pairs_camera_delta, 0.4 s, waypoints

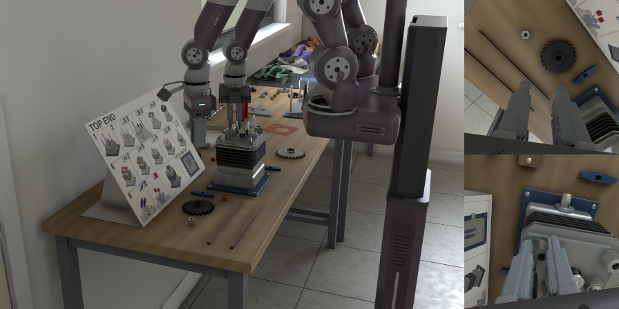R 7 -93 1676, 0 93 36, 100 -1 2, 16. L -87 -37 1402, 1 93 36, -31 -35 89, 27. Base. Camera 694, 0 -93 -36

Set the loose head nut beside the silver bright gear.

R: position x=+0 y=+0 z=+2 rotation rx=+0.1 ry=-47.8 rz=-18.8 grip=-16 | L: position x=+0 y=+0 z=+0 | base forward=+0 left=+0 turn_left=+0.0
